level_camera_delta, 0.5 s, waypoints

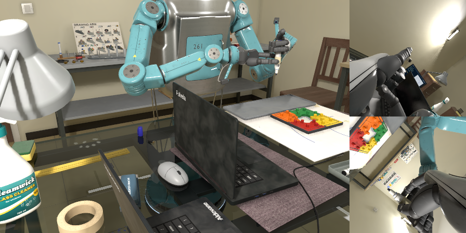R 349 185 980, 85 0 -53, 53 0 85, 15, tips 16 31 124, 24 61 125, 6 61 125. L 288 136 961, -92 4 -38, -38 0 92, 0, tips 66 -95 80, 23 -43 59, 5 -43 56. Base. Camera 469, 0 37 93, 100 1 0

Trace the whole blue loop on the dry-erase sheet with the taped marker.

R500500499500500500511t500493500i500508500m500508500 L500500500500500500500t498499500i500498497m500497497 B500500500
